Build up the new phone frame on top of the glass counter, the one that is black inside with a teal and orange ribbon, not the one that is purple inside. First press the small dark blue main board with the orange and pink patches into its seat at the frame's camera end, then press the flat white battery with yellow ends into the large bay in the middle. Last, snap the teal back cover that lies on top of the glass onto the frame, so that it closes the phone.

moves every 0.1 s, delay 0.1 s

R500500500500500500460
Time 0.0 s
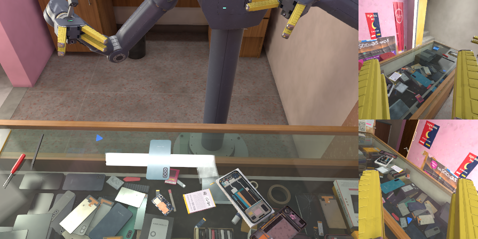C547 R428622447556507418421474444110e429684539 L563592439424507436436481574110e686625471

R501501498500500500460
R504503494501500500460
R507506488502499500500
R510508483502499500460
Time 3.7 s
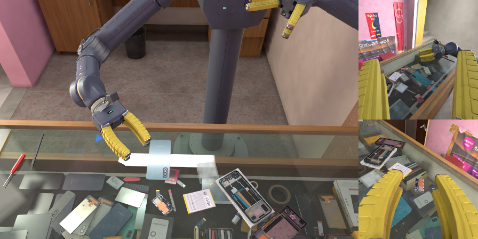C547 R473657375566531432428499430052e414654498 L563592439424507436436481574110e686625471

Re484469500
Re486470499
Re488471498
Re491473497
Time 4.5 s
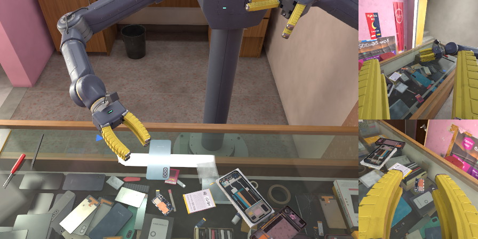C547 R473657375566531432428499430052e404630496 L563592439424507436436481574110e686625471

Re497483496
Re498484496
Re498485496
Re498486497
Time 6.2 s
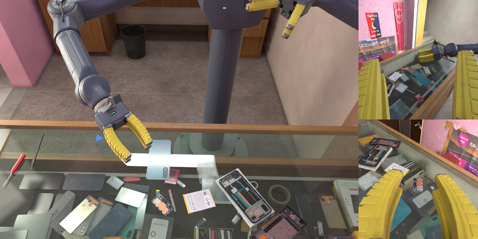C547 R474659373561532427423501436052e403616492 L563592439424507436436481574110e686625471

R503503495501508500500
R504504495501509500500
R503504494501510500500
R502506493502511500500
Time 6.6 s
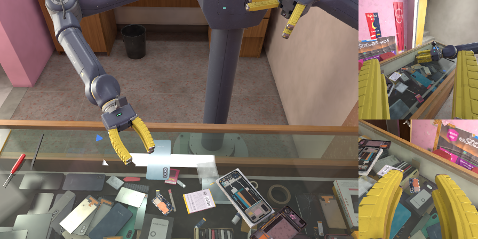C547 R475660371551533420415502447052e405609487 L563592439424507436436481574110e686625471

R502507492503512500500
R504508491503515500500
R505509490503517500500
R506510489503518501500
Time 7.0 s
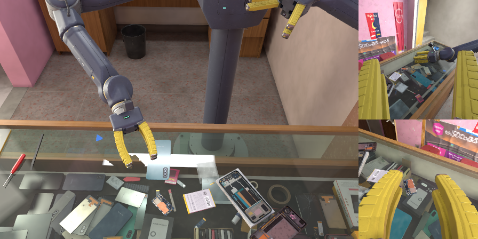C547 R476662367535535413407504464052e409602480 L563592439424507436436481574110e686625471

R506509489503518501500
R507508489503518500500
R506509490502518500500
R506509490502518500500
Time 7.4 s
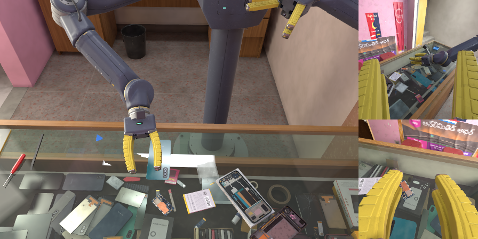C547 R479666363511539409401505490052e417600468 L563592439424507436436481574110e686625471

R506509490503518500500
R506508489503518500500
R506508489502518501500
R506509490502517501500
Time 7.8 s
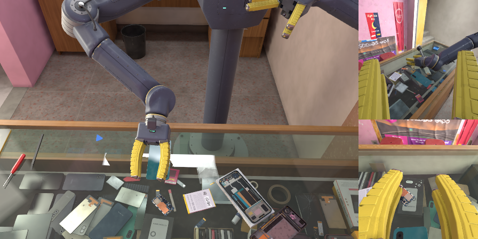C547 R481670358487542410401505517052e428602456 L563592439424507436436481574110e686625471

R507508490503518500500
R506508490503518500500
R506508490502518500500
R506509490502518500500
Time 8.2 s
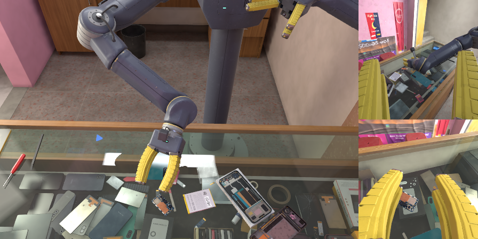C547 R484673354464546419409503542052e442606445 L563592439424507436436481574110e686625471

R507509490502517500500
R506510491502516500500
R505511493502514500500
R504514495502511500500
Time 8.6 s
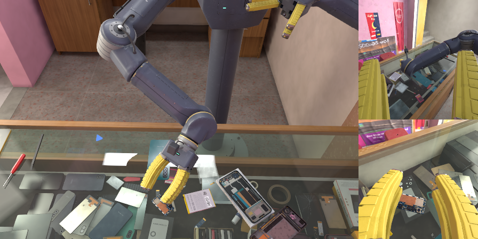C547 R486678350445548432423501564052e458611437 L563592439424507436436481574110e686625471

R503515496501508500500
R501514497
R501510499500501500500
R500504500
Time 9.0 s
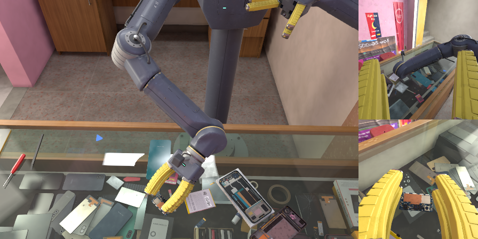C547 R487684348437549440432500573052e468617434 L563592439424507436436481574110e686625471

hold
hold
hold
R500501500e502497499
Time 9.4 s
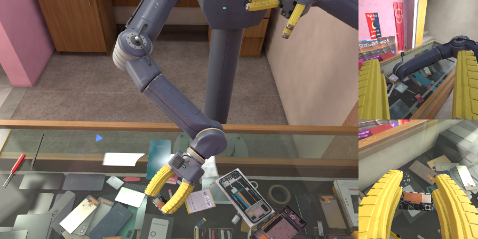C547 R487685348437549440432500573052e468617434 L563592439424507436436481574110e686625471

R500503501
R500504501
R500505501501500500500
R500505501
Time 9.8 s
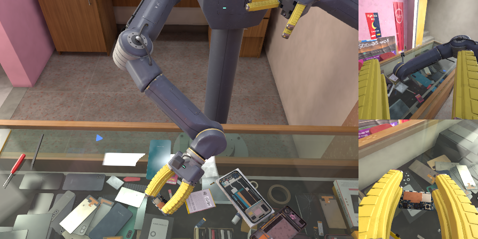C547 R487686348437549440431500573052e468617434 L563592439424507436436481574110e686625471

R500505501
R500505501
R500504500
R500503500
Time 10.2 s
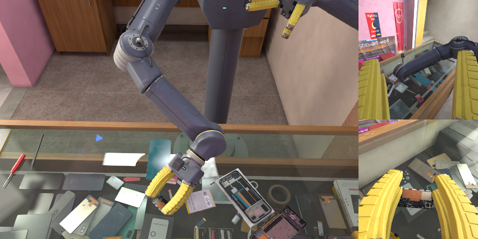C547 R488688348437550441431500573052e469618434 L563592439424507436436481574110e686625471

R500503500
R500503500
R500503500
R500504500
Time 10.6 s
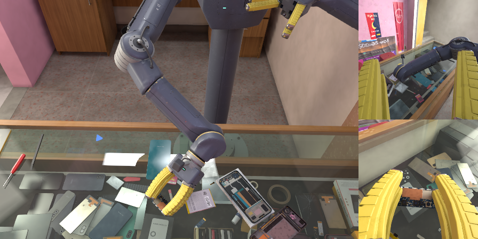C547 R488689348437550441431500573052e469618434 L563592439424507436436481574110e686625471

R500505500
R500500500
hold
hold
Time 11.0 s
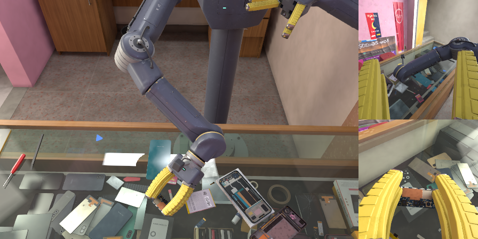C547 R488689348437550441431500573052e469618434 L563592439424507436436481574110e686625471

hold
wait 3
R500501500500500500490
R500501500500500500490
R500501500500500500490
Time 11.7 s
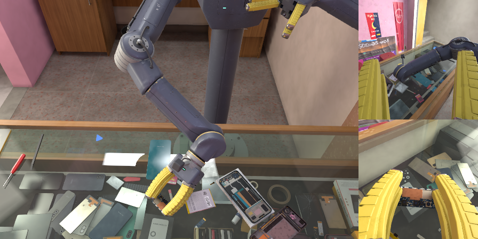C547 R488689348437550441431500573052e469618434 L563592439424507436436481574110e686625471

hold
R499501500
R499501500500500500503
hold
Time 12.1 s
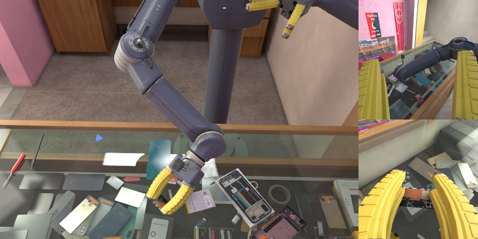C547 R488689348437550441431500573046e469619434 L563592439424507436436481574110e686625471

hold
R500500500500500500492
hold
hold
R500500500500500500496
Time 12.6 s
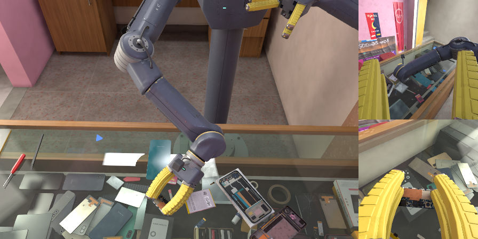C547 R488689348437550440431500573045e469618434 L563592439424507436436481574110e686625471

R500500500500500500496
hold
hold
hold
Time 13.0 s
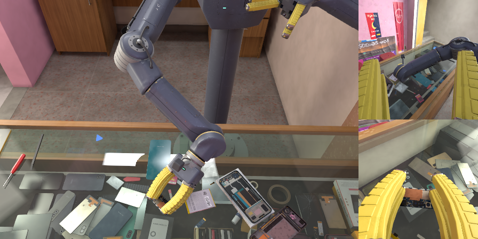C547 R488689348437550440431500573042e468618434 L563592439424507436436481574110e686625471

hold
hold
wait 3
R500499500
R500498500
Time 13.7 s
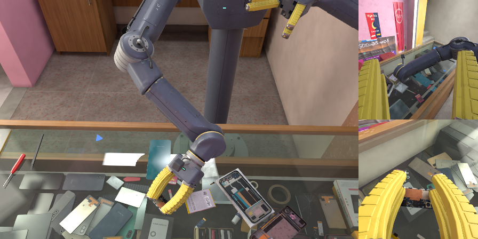C547 R488689348437550440431500573040e468618434 L563592439424507436436481574110e686625471

R500496500
R500494500
R500492500
R500489501500501500500
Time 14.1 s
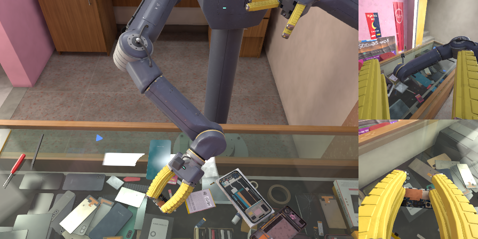C547 R488687348437550440431500573040e468617434 L563592439424507436436481574110e686625471

R501485503500502500500
R504483507500505500500
R507484511500508500500
R510488516500511500500
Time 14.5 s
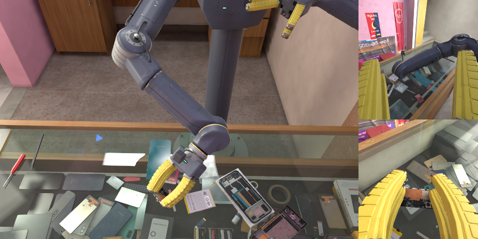C547 R489681351434550444435500576040e467615434 L563592439424507436436481574110e686625471

R511493520500513500500
R513497523500515501500
R514499525500517501500e527497493
R515500526501518500500e530494492
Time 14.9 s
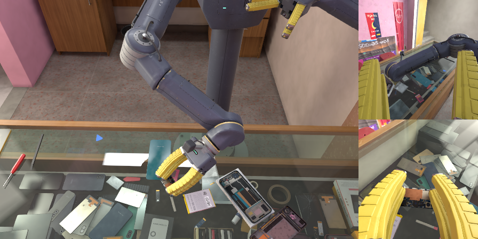C547 R495678361423550460454500589040e477613431 L563592439424507436436481574110e686625471

R515501526501518500500
R514503524500517500500
R512506522500515500500
R510511518500513500500
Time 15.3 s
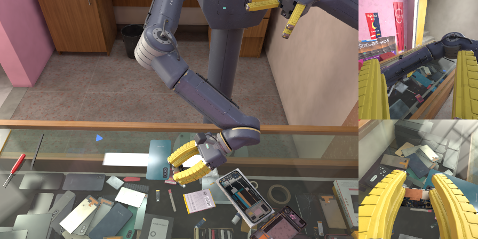C547 R500679371416550478475500597040e486611429 L563592439424507436436481574110e686625471

R508515514500511500500
R505518510501507500500
R503517505
R501514502500501500500
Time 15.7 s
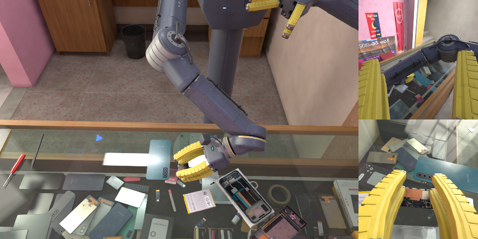C547 R503686376414550489488500599040e495614428 L563592439424507436436481574110e686625471

R500509501
R500505500
R500504500500500500510
hold
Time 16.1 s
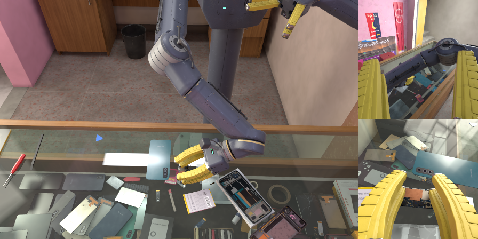C547 R503689376414550490488500599040e496616429 L563592439424507436436481574110e686625471

hold
hold
hold
hold
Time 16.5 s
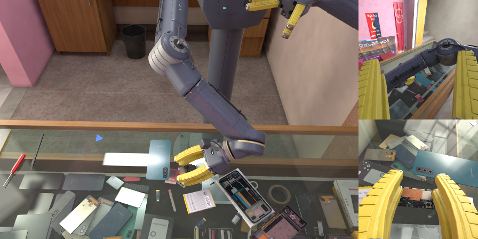C547 R503689376414550490488500599051e496616429 L563592439424507436436481574110e686625471

hold
hold
R500495500
R500490500
R500485500500497500500
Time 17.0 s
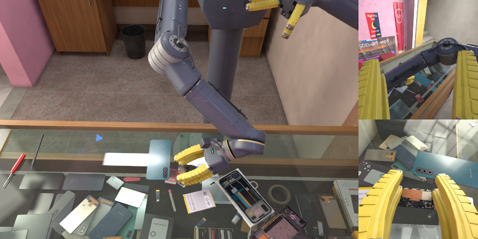C547 R503688376414550490488500599051e495615429 L563592439424507436436481574110e686625471

R500483500500493500500
R500486499501489500500
R501492499501486500500
R500496499500484499500
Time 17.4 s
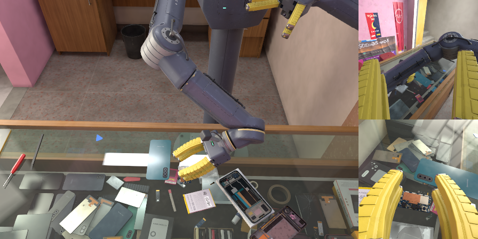C547 R503681376417550477473499596051e488609429 L563592439424507436436481574110e686625471

R500498499500482499500e470506505
R500499499501481500500e470509507
R501500498501481500500
R501500499501481500500
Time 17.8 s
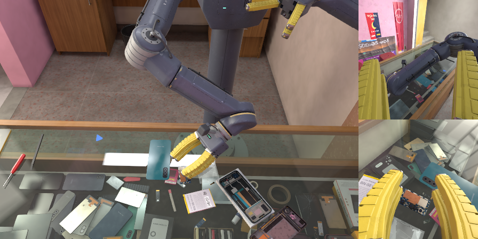C547 R504681376425551457450499587051e478611431 L563592439424507436436481574110e686625471

R501500499500481499500
R501499499500482499500
R501499499501482500500
R501500499501481500500
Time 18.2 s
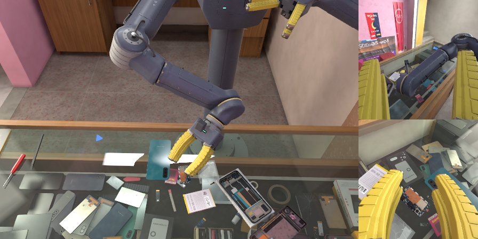C547 R504680375441552439428499569051e466614435 L563592439424507436436481574110e686625471

R501500499500481499500
R501499500500481499500
R501499500501481500500
R501500500501481500500
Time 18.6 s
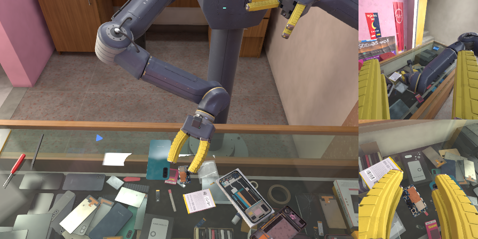C547 R505680375463553424410499543051e451613441 L563592439424507436436481574110e686625471

R501500499500481499500
R501499499500481499500
R501499500501481499500e475487516
R501499500501481499500
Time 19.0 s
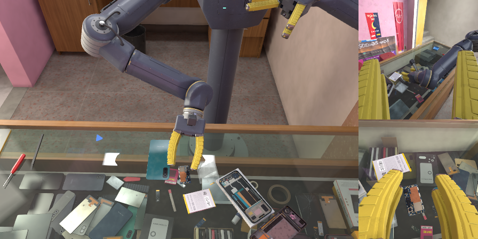C547 R505680375487554417401499515051e440609447 L563592439424507436436481574110e686625471

R501499500501481499500
R501500500501481499500
R501500500500481499500
R501500500500481499500
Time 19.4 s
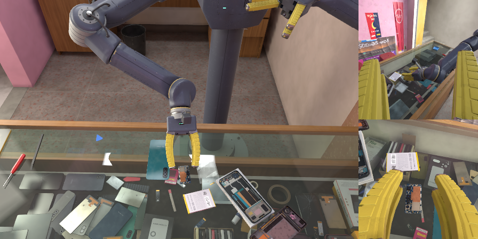C547 R506679375511554417401500486051e430606454 L563592439424507436436481574110e686625471

R500501500501481499500
R501500500500481499500
R501500500500481499500
R501501501500481499500
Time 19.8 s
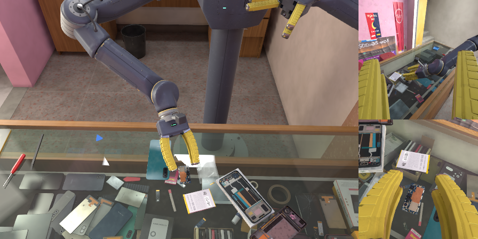C547 R507680375532554422407500462051e425604459 L563592439424507436436481574110e686625471

R501501500500481499500
R501501500500481499500
R501501501500481499500
R501501501500481500500
